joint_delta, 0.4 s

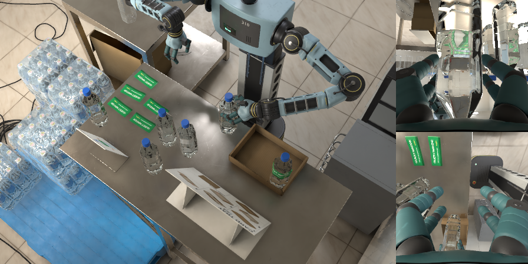R joints 86 58 -65 137 105 -106 -100, 314 -172 343, 0 0 -100, -100 -1 0, 56, tips 19 -36 131, 19 36 131, -19 36 131, -19 -36 131. L joints 34 83 -51 131 -65 43 34, 367 134 245, 11 -78 -62, 99 14 -1, 61, tips 19 35 131, 19 -42 131, -19 -42 131, -19 40 131. Torso joints 844. Base. Camera 1155 663 1840, -35 -32 -88, -60 80 -5

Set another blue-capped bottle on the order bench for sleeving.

R500501500502501501502501t500500500i500500500m500500500r500500500 L561397456498397527601485t499467489i500552481m500552481r500448479 B500500500
